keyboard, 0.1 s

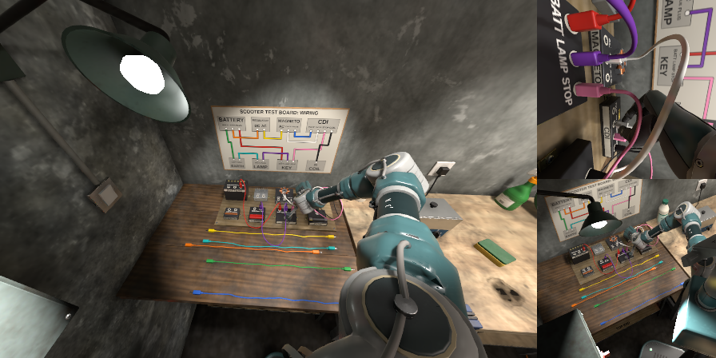R 204 654 619, 62 68 39, -45 -9 89, 0, tips 15 37 123, 16 58 125, 7 45 63, -10 43 56, -22 42 51. Base. Camera 718, 0 66 75, 100 0 0

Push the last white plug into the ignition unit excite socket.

> d1 f4 s1
